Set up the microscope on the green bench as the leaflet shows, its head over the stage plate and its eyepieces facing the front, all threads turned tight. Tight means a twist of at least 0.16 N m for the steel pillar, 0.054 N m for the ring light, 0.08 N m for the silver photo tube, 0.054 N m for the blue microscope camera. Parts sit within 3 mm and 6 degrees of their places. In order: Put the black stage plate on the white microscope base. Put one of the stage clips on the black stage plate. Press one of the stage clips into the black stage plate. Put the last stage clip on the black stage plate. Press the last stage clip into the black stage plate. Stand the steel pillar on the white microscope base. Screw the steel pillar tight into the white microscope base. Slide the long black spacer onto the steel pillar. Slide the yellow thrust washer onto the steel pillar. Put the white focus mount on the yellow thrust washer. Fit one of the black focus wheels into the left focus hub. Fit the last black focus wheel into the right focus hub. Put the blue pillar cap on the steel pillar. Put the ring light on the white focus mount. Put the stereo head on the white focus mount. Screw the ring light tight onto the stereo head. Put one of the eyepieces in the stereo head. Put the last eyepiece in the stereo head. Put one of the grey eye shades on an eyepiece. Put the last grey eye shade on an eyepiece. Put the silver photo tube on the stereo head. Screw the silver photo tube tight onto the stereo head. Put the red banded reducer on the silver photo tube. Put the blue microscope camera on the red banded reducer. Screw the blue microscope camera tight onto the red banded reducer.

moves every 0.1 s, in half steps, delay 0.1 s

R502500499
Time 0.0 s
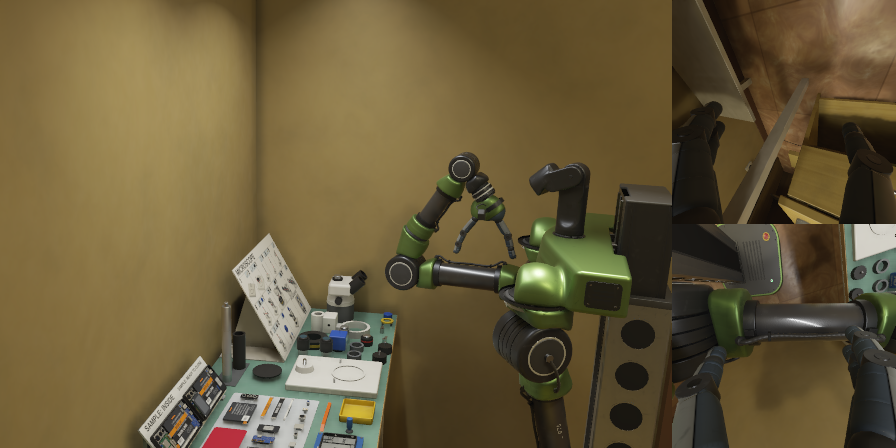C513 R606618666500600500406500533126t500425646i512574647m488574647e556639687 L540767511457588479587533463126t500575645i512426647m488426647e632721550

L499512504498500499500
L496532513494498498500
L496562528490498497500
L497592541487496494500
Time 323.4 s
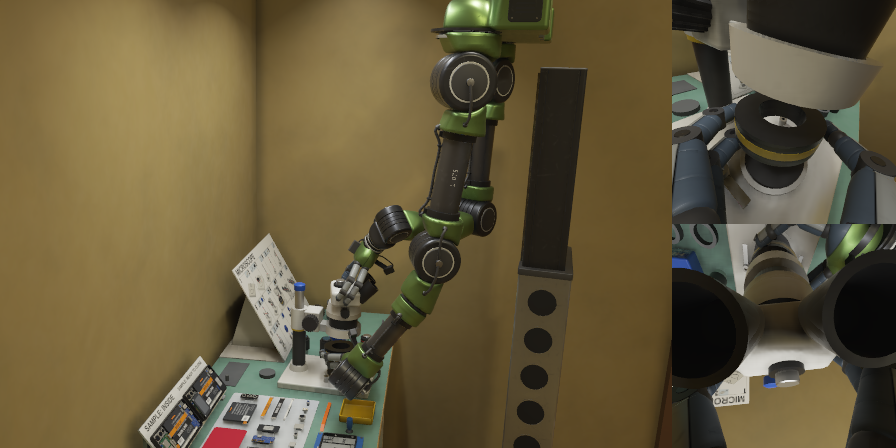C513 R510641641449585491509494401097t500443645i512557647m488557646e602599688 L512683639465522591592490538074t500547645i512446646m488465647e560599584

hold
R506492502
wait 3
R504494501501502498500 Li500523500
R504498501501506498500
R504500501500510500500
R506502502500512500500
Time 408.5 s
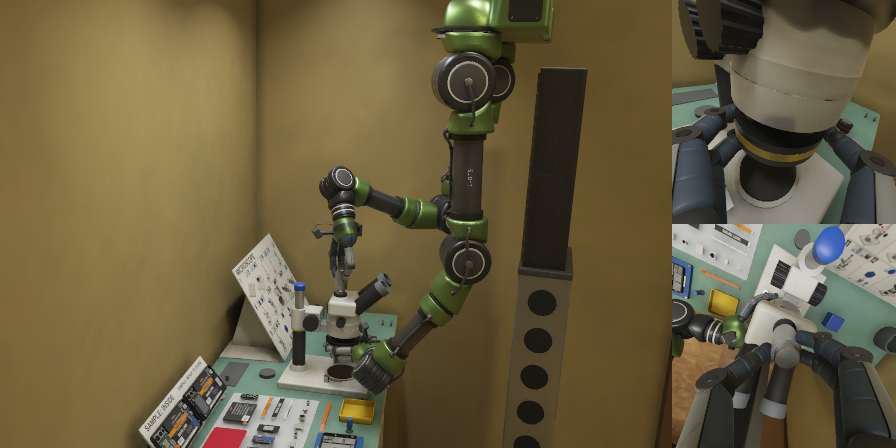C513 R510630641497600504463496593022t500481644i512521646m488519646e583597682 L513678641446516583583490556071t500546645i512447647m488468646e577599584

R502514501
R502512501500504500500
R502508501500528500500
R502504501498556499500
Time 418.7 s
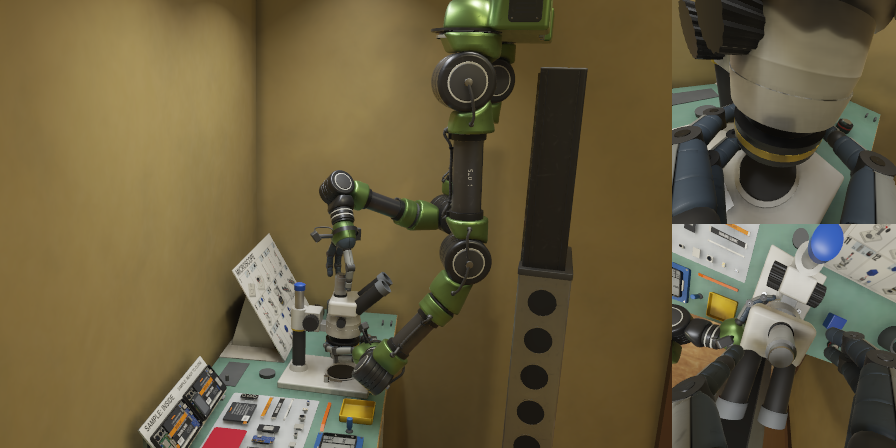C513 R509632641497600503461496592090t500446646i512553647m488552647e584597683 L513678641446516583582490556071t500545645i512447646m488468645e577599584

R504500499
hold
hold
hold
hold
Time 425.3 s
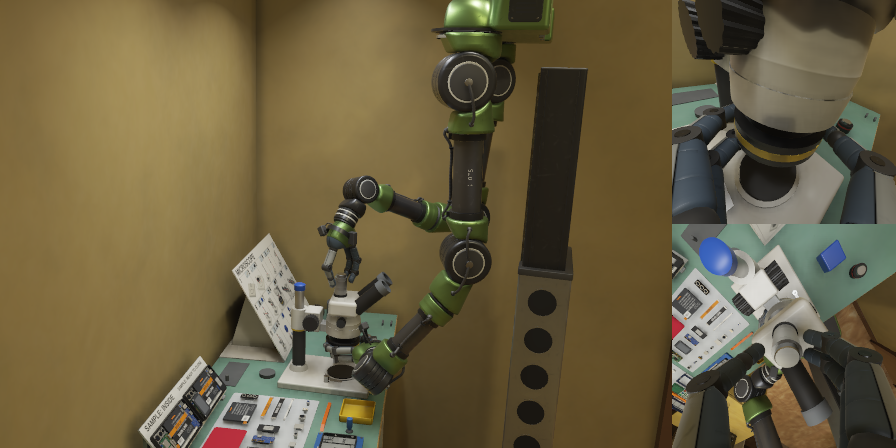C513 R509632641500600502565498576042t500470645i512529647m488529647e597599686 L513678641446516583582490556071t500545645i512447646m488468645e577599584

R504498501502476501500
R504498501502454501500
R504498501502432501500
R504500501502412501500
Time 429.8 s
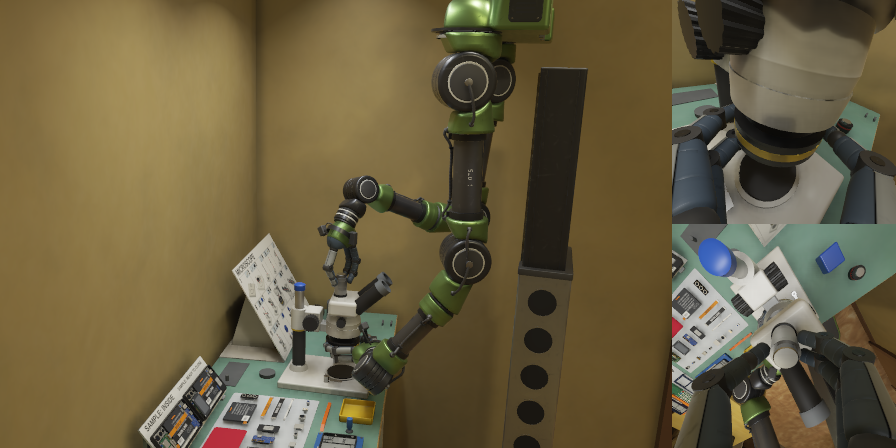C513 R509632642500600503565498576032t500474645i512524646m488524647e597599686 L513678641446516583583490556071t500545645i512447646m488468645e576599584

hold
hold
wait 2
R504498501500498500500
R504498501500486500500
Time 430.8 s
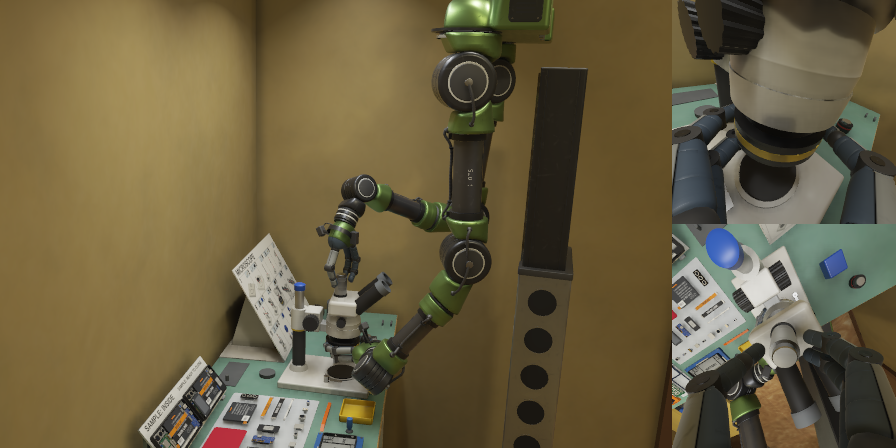C513 R509632642500600503547498588041t500470645i512529646m488529647e595599686 L513678641446516583583490556071t500545645i512447646m488468645e576599584

R502498501502398501500
R502498501502398499500
R504498499502404499500
R504498499500424500500
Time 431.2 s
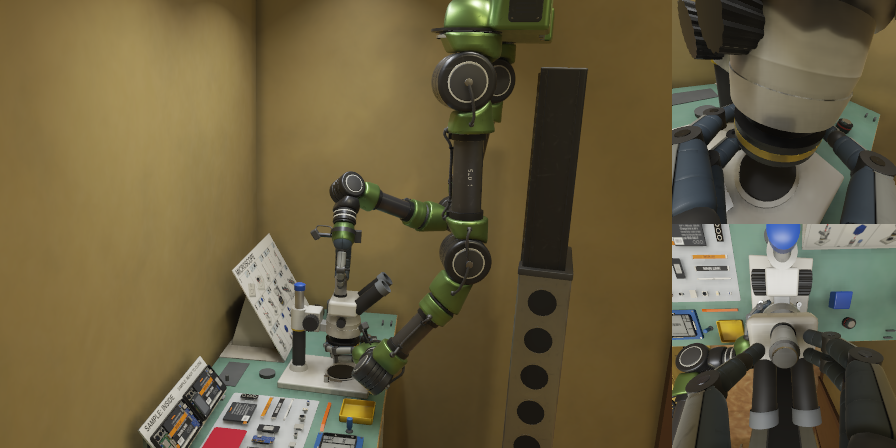C513 R509633642497600504485496599041t500470645i512529646m488529647e587598684 L513678641446516583583490556071t500545645i512447646m488468645e577599584

R502498499500444500500
R502498501500468500500
R502498501
hold
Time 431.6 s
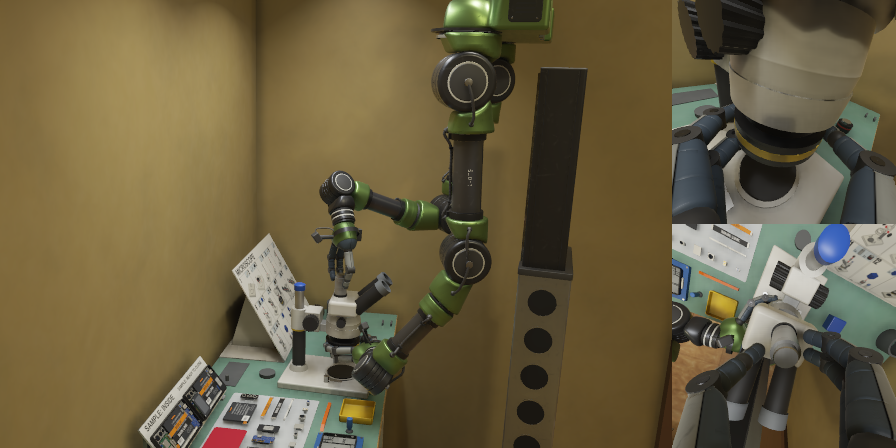C513 R509632641496600503460496592041t500470645i512529646m488529647e584597683 L513678641446516583583490556071t500545645i512447646m488468645e577599584

hold
hold
Rt500504500i500495500m500494499
hold
Rt500504500m500494500
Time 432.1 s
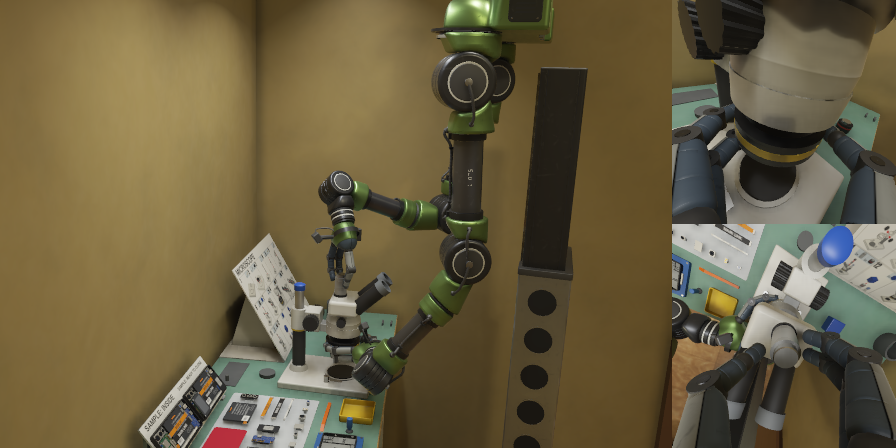C513 R509632641496600503460496592035t500473645i512526646m488525646e584597683 L513678641446516583583490556071t500545645i512447646m488468645e577599584

Rt500504500i500496500m500495500
Rt500504500i500496500m500496500
Rt500504500i500496500m500495500
Rt500504500i500496500m500499500
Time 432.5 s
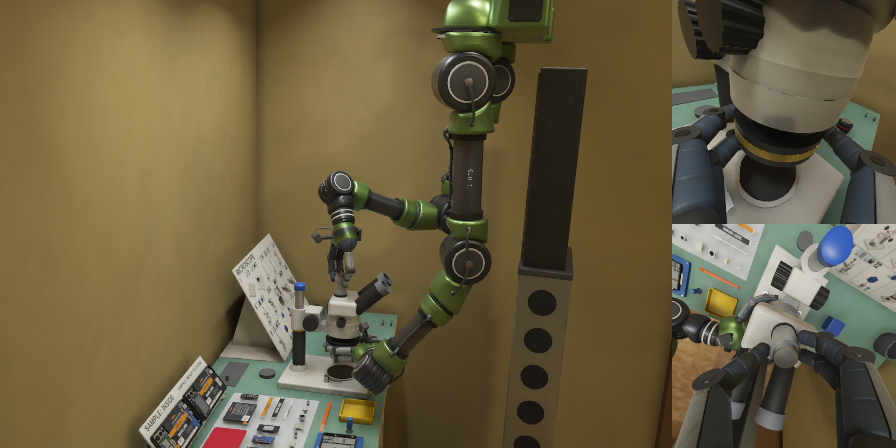C513 R509632641496600503460496592025t500478645i512520647m488520647e584597683 L513678641446516583583490555071t500545645i512447646m488468645e577599584

Rt500499500i500496500
Rt500501500i500500501m500499500
Rt500505499i500497499m500494499
Rt500510497i500494498m500492498
Rt500510496i500492497m500491497
R502498501500508500500t500510497m500491497
R502498501500524500500t500510497i500492498m500490497
R502498501498540499500
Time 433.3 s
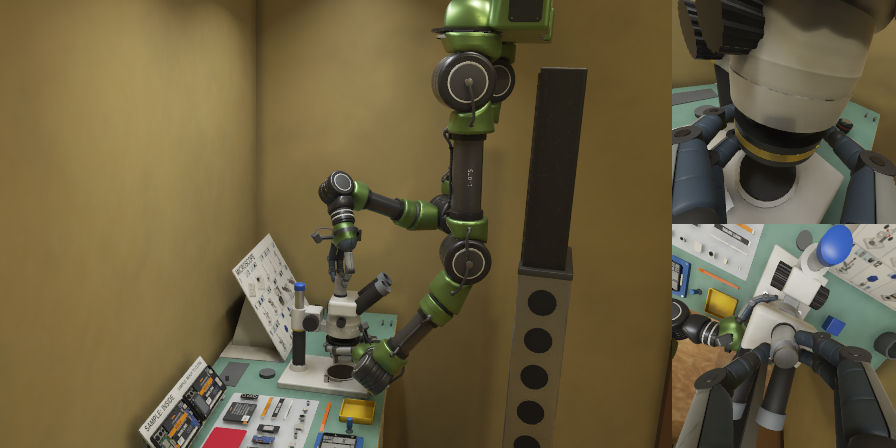C513 R509632641497600503464496593024t500479645i512519646m488520647e584597683 L513678641446516583583490556071t500545645i512447646m488468645e577599584

R502498501498552499500t500511497
R502498501498562499500t500512496i500492497m500490497
R502498501499572502500
R502498501499578502500
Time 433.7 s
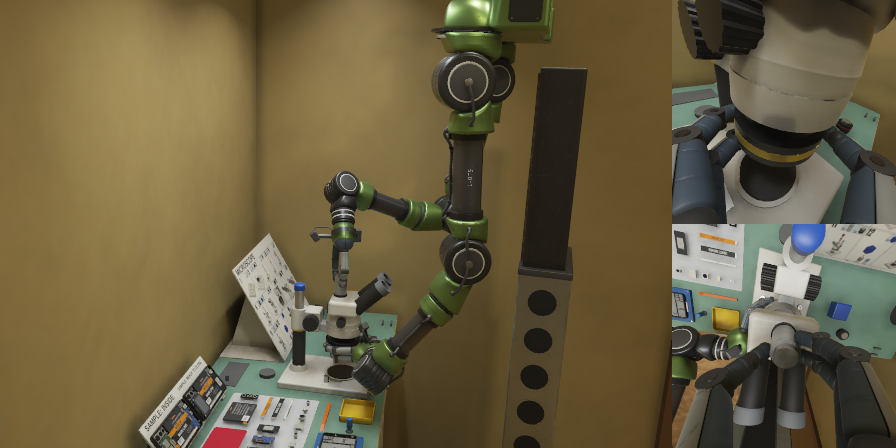C513 R509632641499600503497496600023t500479645i512519646m488520647e588598684 L513678641446516583583490555071t500545645i512447646m488468645e576599584

R502498501498580501500
R504498499498576501500
R504498499498572501500i500494498m500487496
R504498499498566501500
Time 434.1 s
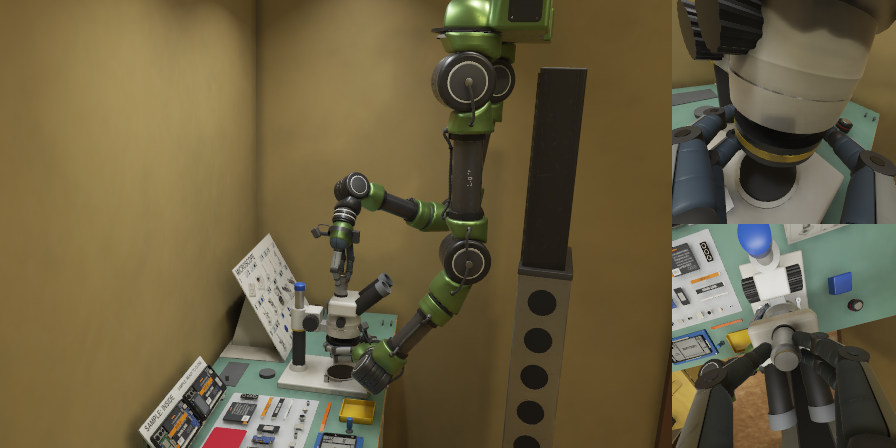C513 R509632642500600503540497592022t500480645i512516645m488522647e594599686 L513678641447516583583490555071t500545645i512447646m488468645e576599584

R504500499498558499500i500497499
R504500499500544500500t500510497i500499500m500485495
R504500499500526500500
hold
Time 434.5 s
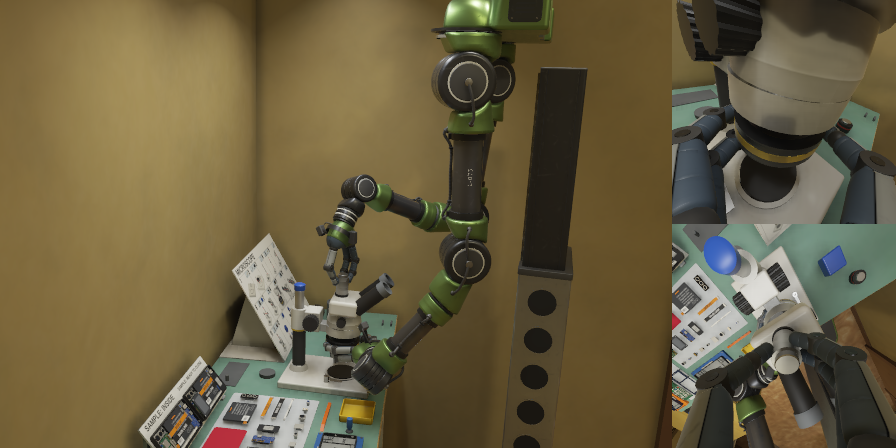C513 R508632642500600502564498577020t500481644i512514645m488523647e596599686 L513677641447516583583490555071t500545645i512447646m488468645e576599584

Ri500501501m500483495
hold
R507500498
Rt500507498m500487496
Rt500502499m500496499
Rt500499500m500501500
Rt500498500i500502500m500502500
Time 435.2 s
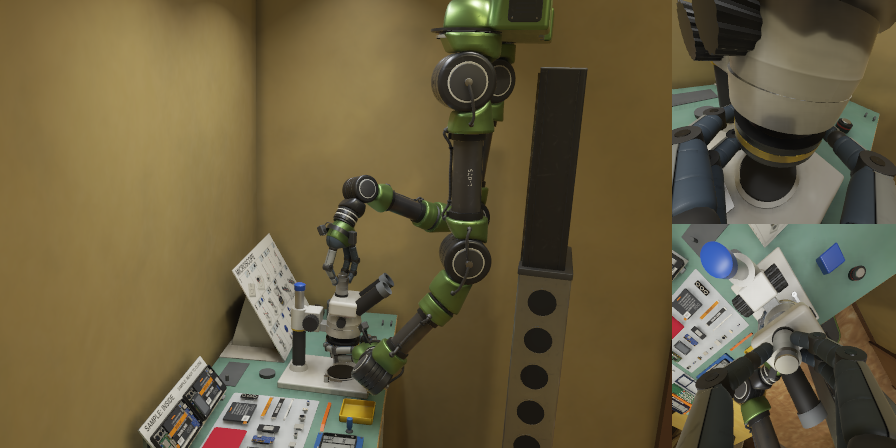C513 R508632642500600502565498576023t500479645i512515646m488523647e597599686 L513678641447516583583490555071t500545645i512447646m488468645e577599584

Rt500497500i500504500m500503500 Li500523499
Rt500496500i500505500m500504500
Rt500489500i500515500m500508499
Rt500491500i500516500
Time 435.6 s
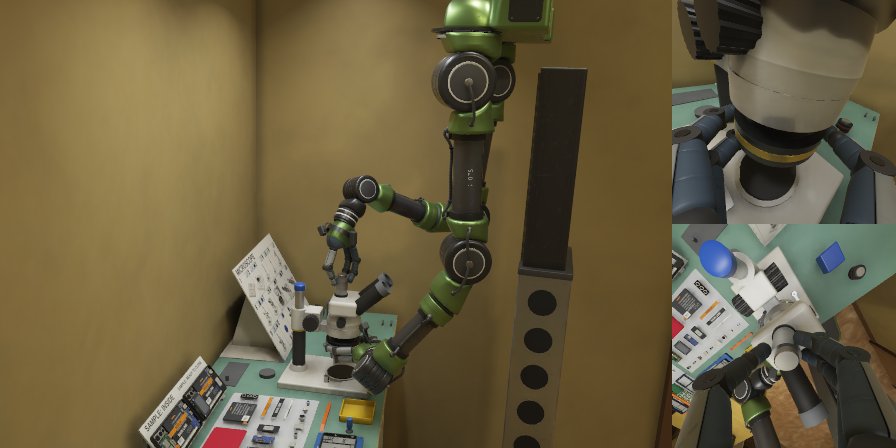C513 R509632642500600502565498576031t500476645i512520646m488527648e597599686 L513678641446516583583490555071t500545645i512447646m488468645e577599584

hold
Rt500497501i500504501m500502500
R502496501
R502480501i500498500
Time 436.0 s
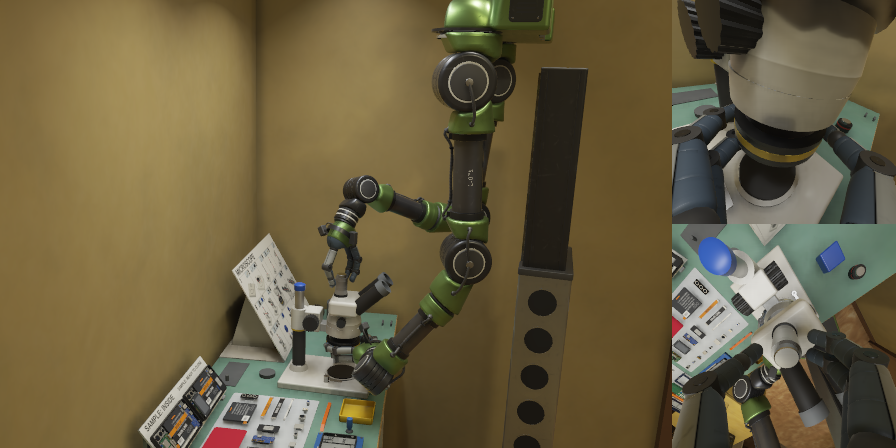C513 R509632641500600502565498576049t500467645i512534647m488532647e597599686 L513678641446516583583490555071t500545645i512447646m488468645e577599584

R501460502500502500500
R496448513499506502500
R491450531499512502500m500499500
R489484566498522501500
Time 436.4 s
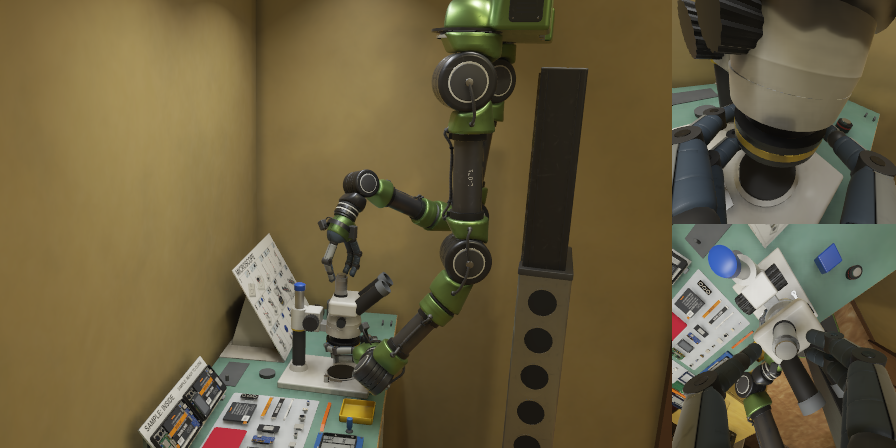C513 R508625643500600502567499574049t500466646i512532646m488533647e595599686 L513678641446516583583490555071t500546645i512447646m488468645e577599584

R491526595497532503500
R505568612497536503500
R522592611498536501500
R538604605498534501500
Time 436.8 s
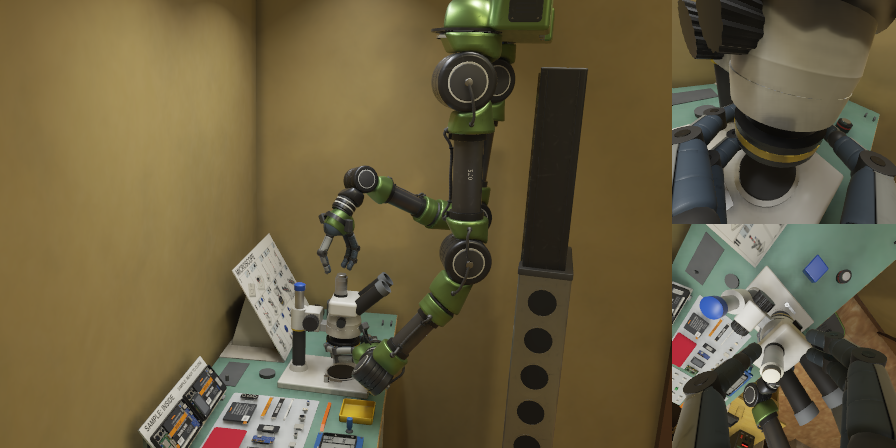C513 R508633660499600500580501560048t500466646i512532646m488532647e604599689 L513678641446516583583490555071t500546645i512447646m488468645e577599584

R547610597500532500500
R550612592500530500500
R553614588502528501500
R554614587502528501500
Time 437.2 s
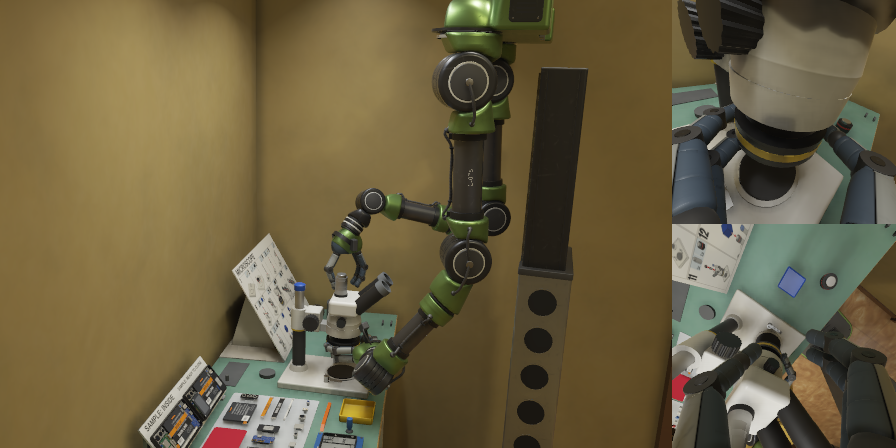C513 R514649674499600499588501547048t500466646i512532646m488532647e617598690 L513678641446516583583490556071t500546645i512447646m488468645e576599584

R556616585502528501500
R555616583500528500500
R556616581501526498500
R552612573501524498500
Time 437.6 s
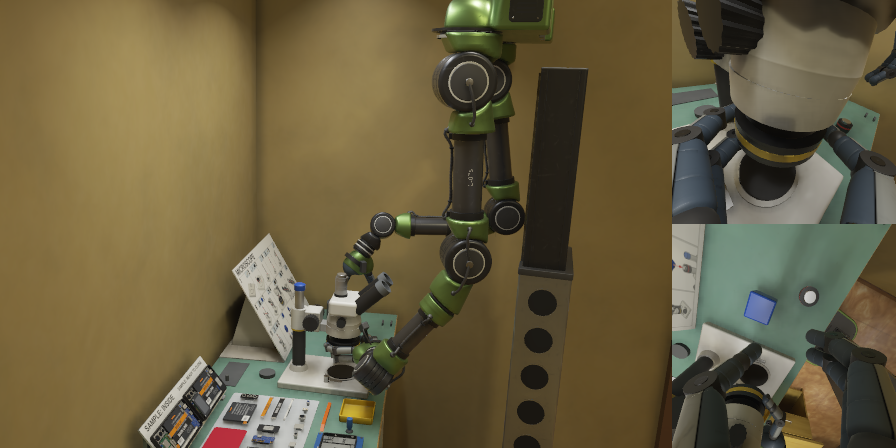C513 R523669688500600499595501531048t500466646i512532646m488532647e625597687 L513678641446516583583490556071t500546645i512447646m488468645e576599584

R543604560502520499500
R530586540
R517566522502506501500
R506538508
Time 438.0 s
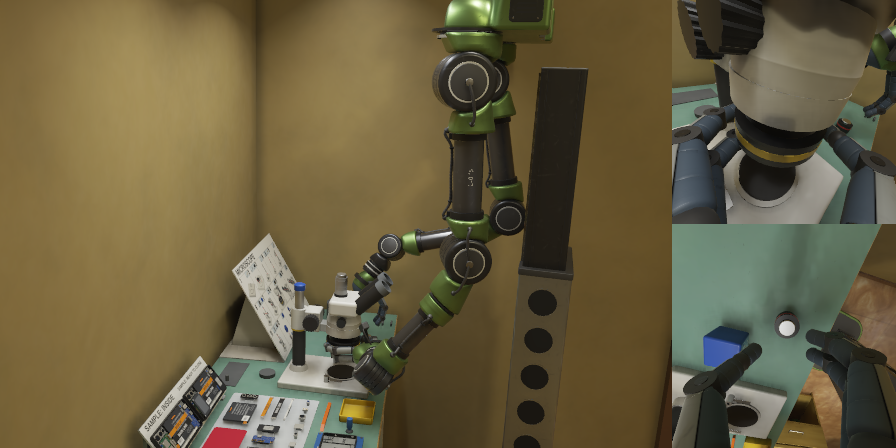C513 R530688698500600499598500521048t500467646i512532646m488532647e624597684 L513678641446516583583490556071t500546645i512447646m488468645e576599584

hold
hold
hold
hold
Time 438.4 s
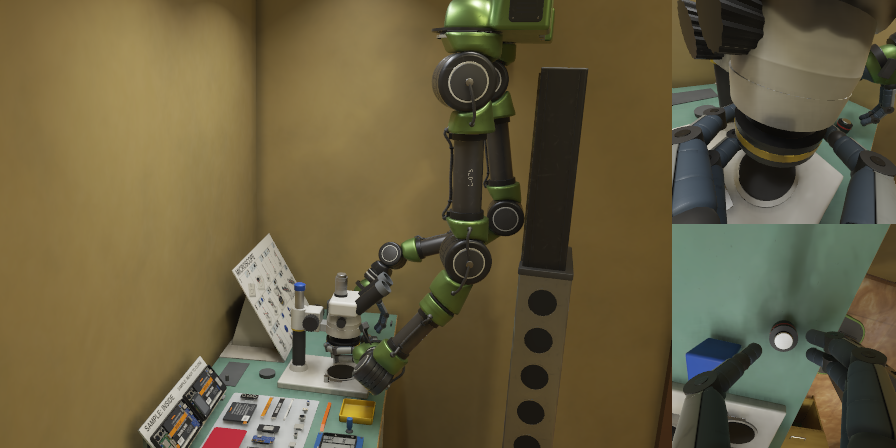C513 R530690698500600500598500521048t500467646i512532646m488532647e623597685 L513678641446516583583490556071t500546645i512447646m488468645e577599584

hold
hold
hold
R501500498
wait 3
R500516500
R500534500
R500548500
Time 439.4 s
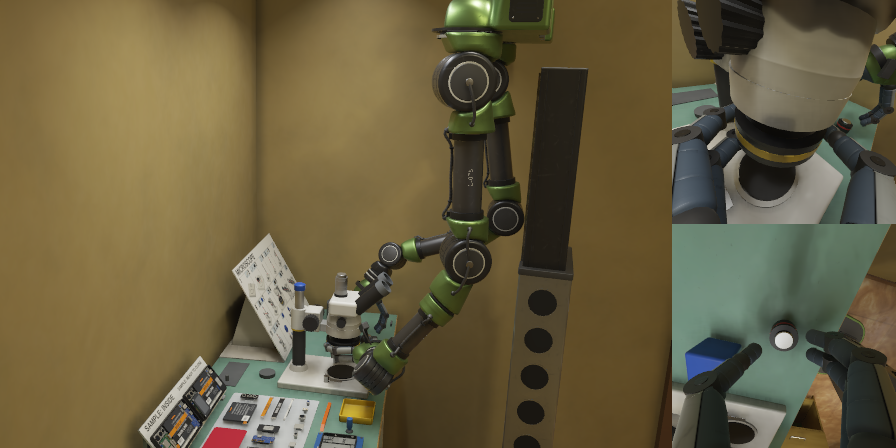C513 R530692698500600500598500521048t500467646i512532646m488532647e622597685 L513678641446516583583490556071t500546645i512447646m488468645e576599584

R502546501
R502530501
hold
hold
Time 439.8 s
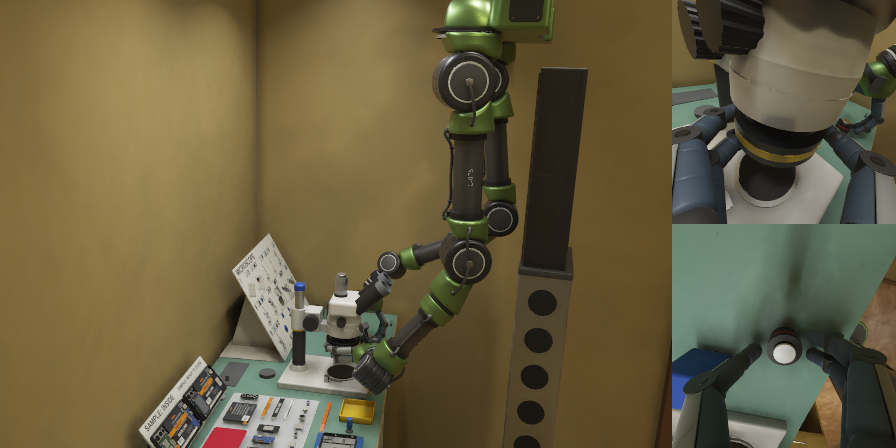C513 R530698698500600500598500521048t500467646i512532646m488532647e619598686 L513678641446516583583490556071t500546645i512447646m488468645e577599584

R500500500
hold
hold
Rt500506500i500495501m500495500
hold
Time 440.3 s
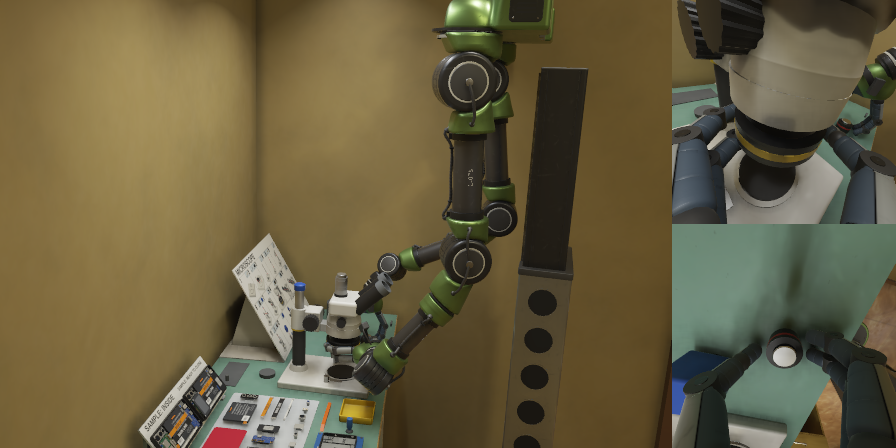C513 R530699698500600500598500521046t500468646i512531646m488531647e619598686 L513678641446516583583490556071t500546645i512447646m488468645e576599584

Rt500506500i500495500m500495500
Rt500506500i500494500m500495500
Rt500506500i500494500m500495500
Rt500506500i500494500m500495500
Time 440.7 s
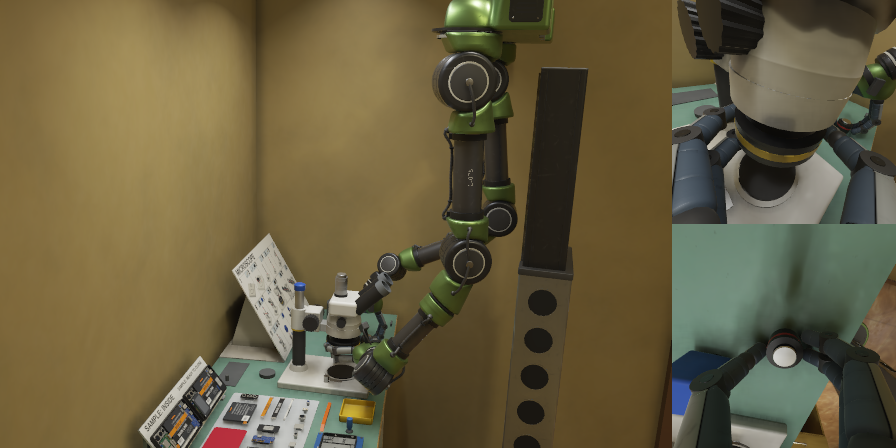C513 R530698698500600500598500521033t500475646i512525647m488525647e619598686 L513678641446516583583490556071t500546645i512447646m488468645e576599584

Rt500502499i500499499m500499499
R502500499t500511496i500492497m500492497
Rt500521491i500484494m500484494
Rt500527488i500478493m500479493
